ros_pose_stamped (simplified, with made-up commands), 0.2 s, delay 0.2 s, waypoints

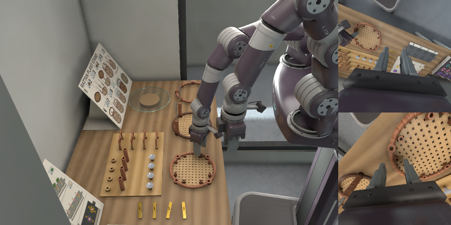R 413 47 49, 0 0 -100, 30 95 0, 45. L 292 270 309, 0 0 -100, -34 94 0, 32. Base. Camera 302 963 1010, 19 -75 -63, -98 -21 -5
right_pose: {position: {x: 0.4135, y: 0.0474, z: 0.0487}, orientation: {x: -0.153, y: -0.988, z: 0.001, w: 0.001}}
right_gripper: {position: 0.0453}
left_pose: {position: {x: 0.2919, y: 0.2699, z: 0.3088}, orientation: {x: -0.173, y: 0.985, z: -0.001, w: 0.001}}
left_gripper: {position: 0.0315}
base: {forward: 0.0000, left: 0.0000, turn_left: 0.000}

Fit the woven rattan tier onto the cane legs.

right_pose: {position: {x: 0.4130, y: 0.0477, z: 0.0181}, orientation: {x: -0.153, y: -0.988, z: 0.000, w: 0.000}}
left_pose: {position: {x: 0.2919, y: 0.2703, z: 0.3080}, orientation: {x: -0.172, y: 0.985, z: 0.002, w: 0.000}}
base: {forward: -0.0003, left: -0.0004, turn_left: 0.001}
